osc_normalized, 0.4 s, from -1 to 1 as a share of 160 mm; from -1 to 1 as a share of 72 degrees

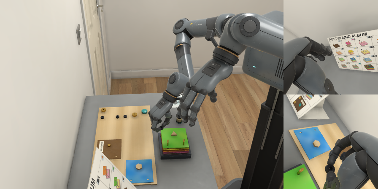R 458 -261 986, -1 1 -100, 99 -10 -1, 5, tips 16 30 107, 25 58 109, 6 45 64, -13 42 56. L 604 59 1367, 0 0 -100, -100 0 0, 96, tips 17 13 122, 29 -106 123, 6 -107 125, -18 -107 121. Base. Camera 1103 477 1858, -49 -66 -58, -79 61 -3

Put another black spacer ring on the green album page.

[-0.034, 0.195, -0.081, -0.002, -0.001, -0.002, 1.00, 0.008, 0.007, -0.004, 0.000, 0.000, 0.000, 0.000, 0.000, -0.006, -0.001, 0.006, 0.001, 0.000, 0.000, 0.000, 0.000, 0.000, 0.000, -1.00, 0.000, 0.000, 0.000, 0.000, 0.000, 0.000, 0.000, 0.000, 0.000, 0.000, 0.000, 0.000, 0.000, 0.000, 0.000]
